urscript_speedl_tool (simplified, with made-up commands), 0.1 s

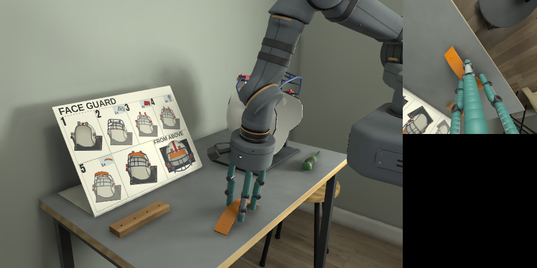R 100 435 740, -8 98 16, 80 16 -58, 52. Camera 472, 0 31 95, 100 0 0

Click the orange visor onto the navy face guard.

speedl(in_tool([0.004, -0.013, -0.073, 0.00, 0.00, 0.00]), a=5)
rq_move(163)
